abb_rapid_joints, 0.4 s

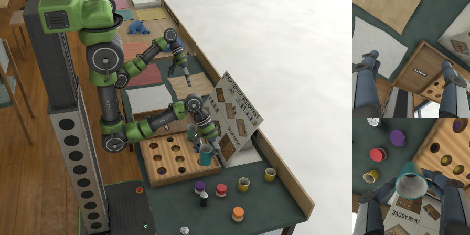R joints 1 -8 124 -29 -87 -137, 435 -280 154, 0 -1 -100, -65 76 0, 49, tips 0 -34 145, 12 32 146, -12 32 147. L joints 16 -1 123 40 -106 121, 447 252 192, 0 0 -100, 50 -87 0, 126, tips 0 75 145, 12 -74 147, -12 -74 147. Torso joints 701. Base. Camera 101 -1199 1135, 17 76 -63, 97 -22 -1
T_ROB_R: MoveAbsJ [0.7,-8.4,123.7,-29.4,-86.8,-137.1], vmax, fine, tool0;
T_ROB_R: g_MoveTo 49.2;
T_ROB_R: Set_thumb [0.0,-34.3,145.0];
T_ROB_R: Set_index [11.5,31.6,146.4];
T_ROB_R: Set_middle [-11.5,32.3,146.5];
T_ROB_L: MoveAbsJ [15.6,-0.8,122.7,40.3,-105.8,121.3], vmax, fine, tool0;
T_ROB_L: g_MoveTo 126.1;
T_ROB_L: Set_thumb [0.0,75.2,145.4];
T_ROB_L: Set_index [11.5,-74.1,146.5];
T_ROB_L: Set_middle [-11.5,-74.1,146.5];
Set_torso [700.8];
Set_base [0.0,0.0,0.0];

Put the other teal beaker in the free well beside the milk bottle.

T_ROB_R: MoveAbsJ [-8.7,-8.5,119.3,-29.6,-83.6,-133.5], vmax, fine, tool0;
T_ROB_R: g_MoveTo 34.4;
T_ROB_R: Set_thumb [0.0,-23.8,143.3];
T_ROB_R: Set_index [11.5,23.0,144.6];
T_ROB_R: Set_middle [-11.5,22.7,144.5];
Set_base [-0.2,0.0,0.0];
